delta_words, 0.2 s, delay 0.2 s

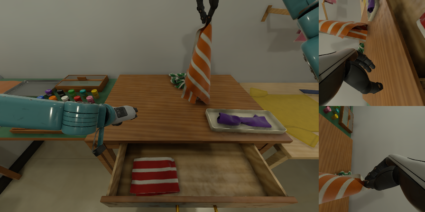R 171 49 532, 28 86 43, -73 -10 67, 0, tips 16 39 126, 22 51 126, 6 50 125. L -145 366 321, -32 82 47, -83 0 -56, 44, tips 15 -17 125, 21 -76 126, 4 -77 126. Base. Head 0 42. Camera 1308, 0 67 74, 100 0 0

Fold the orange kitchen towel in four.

R left 35 up 9 near 19 tipnear 1 cw 2 tipleft 2t503534483i496478489m499490495 L right 0 open 1t500500500m500500500 B500500500
